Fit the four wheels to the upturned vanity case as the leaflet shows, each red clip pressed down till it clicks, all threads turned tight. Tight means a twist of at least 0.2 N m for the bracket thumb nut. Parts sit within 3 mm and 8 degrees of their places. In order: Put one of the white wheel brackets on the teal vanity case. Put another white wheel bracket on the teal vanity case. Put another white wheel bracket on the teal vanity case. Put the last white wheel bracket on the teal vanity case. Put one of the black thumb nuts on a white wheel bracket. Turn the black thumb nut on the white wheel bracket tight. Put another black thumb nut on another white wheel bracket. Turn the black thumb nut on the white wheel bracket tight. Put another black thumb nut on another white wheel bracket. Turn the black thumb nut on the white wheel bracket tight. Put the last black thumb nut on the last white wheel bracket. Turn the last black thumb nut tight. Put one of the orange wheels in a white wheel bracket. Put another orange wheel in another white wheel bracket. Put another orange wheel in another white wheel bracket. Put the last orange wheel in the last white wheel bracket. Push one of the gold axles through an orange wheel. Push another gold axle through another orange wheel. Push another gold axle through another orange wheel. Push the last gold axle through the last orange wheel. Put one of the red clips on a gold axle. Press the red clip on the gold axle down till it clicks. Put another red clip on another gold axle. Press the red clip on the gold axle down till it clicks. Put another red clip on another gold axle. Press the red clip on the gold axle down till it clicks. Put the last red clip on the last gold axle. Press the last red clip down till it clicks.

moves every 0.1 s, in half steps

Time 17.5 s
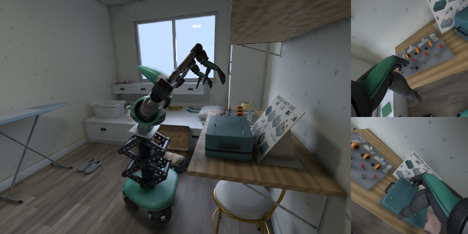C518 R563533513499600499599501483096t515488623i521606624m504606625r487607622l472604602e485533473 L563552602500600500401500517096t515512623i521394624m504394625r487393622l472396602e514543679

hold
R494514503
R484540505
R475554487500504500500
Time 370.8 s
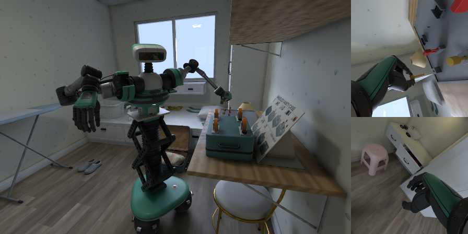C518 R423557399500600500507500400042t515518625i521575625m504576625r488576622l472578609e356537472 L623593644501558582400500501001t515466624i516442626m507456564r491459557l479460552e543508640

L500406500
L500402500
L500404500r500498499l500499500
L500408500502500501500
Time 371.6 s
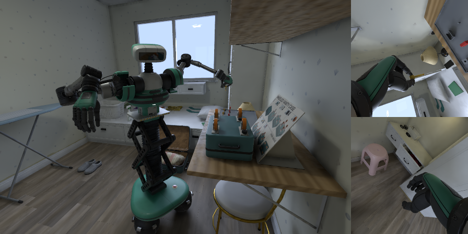C518 R422557399500600500507500400042t515518625i521575625m504576625r488576622l472578609e356537472 L623557644501557582400500501002t515466624i516442626m507455563r490457556l478458551e528496642

hold
hold
hold
B503502496
B510508485
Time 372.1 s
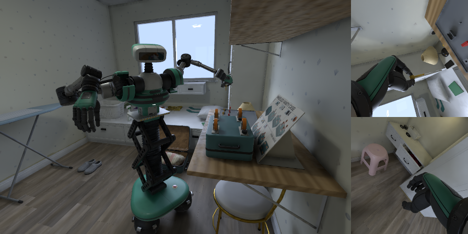C518 R422556399500600500506500400042t515518625i521575625m504576625r488576622l472578609e356537472 L623557643501557582400500502002t515466624i516442626m507455563r490457556l478458551e529495642

B520516470
B530523457
B537527449
B539528446
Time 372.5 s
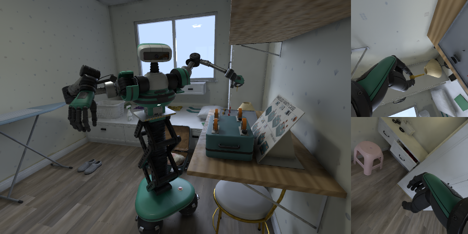C518 R418556400501600500497500400042t515518625i521575625m504576625r488576622l472578609e361537480 L642557623510558581401501511002t515466624i516442626m507455563r490457556l478458551e552495628

B536526448
B530522456
B521516469
B510508484
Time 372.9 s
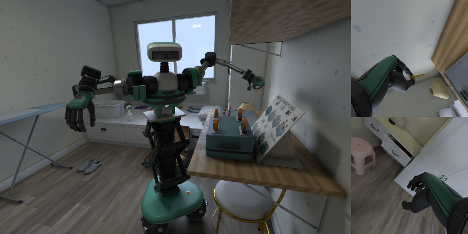C518 R414557400500600500481500402042t515518625i521575625m504576625r488576622l472578609e368537488 L670558587521557579403500526002t515466624i516442626m507455563r490457556l478458551e577495610

hold
hold
hold
hold
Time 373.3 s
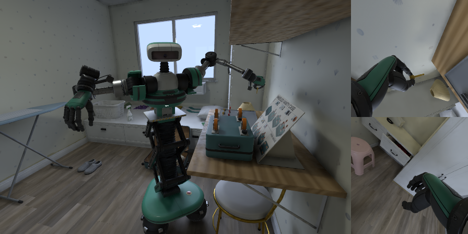C518 R412556401500600500481500402042t515518625i521575625m504576625r488576622l472578609e368537489 L669557586522557579404501527002t515466624i516442626m507455563r490457556l478458551e578495609

hold
hold
hold
hold
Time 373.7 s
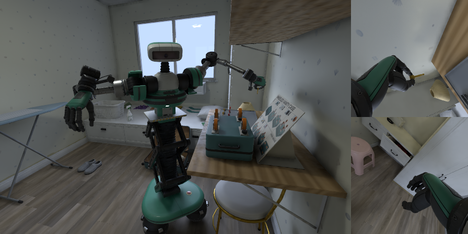C518 R413557401500600500481500402042t515518625i521575625m504576625r488576622l472578609e368537489 L670557585522557579404500527002t515466624i516442626m507455563r490457556l478458551e578495609

L497498501
hold
L492504482499502502500
L481508460497504505500
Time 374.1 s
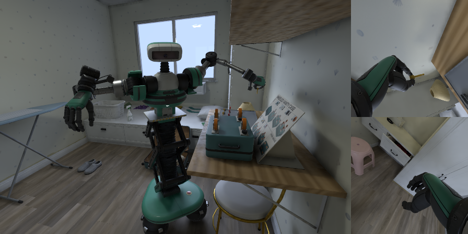C518 R413557401500600500481500402042t515518625i521575625m504576625r488576622l472578609e368537489 L669557584522558579404500528002t515466624i516442626m507455563r490457556l478458551e578495609

L471510445492510514500
L467510439489518521500
L466510441486522526500
L468510446485522528500t503486495
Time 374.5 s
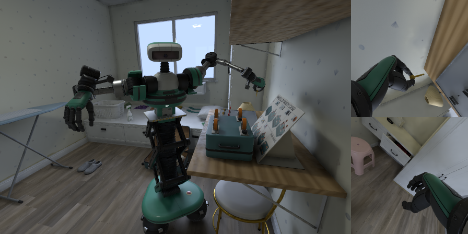C518 R413557401500600500481500402042t515518625i521575625m504576625r488576622l472578609e368537489 L663560571523567571409489539002t515466624i516442626m507455563r490457556l478458551e578497609

L471510448485522528500
L473510449485522528500
L475510450485520528500
L473508449485520528500
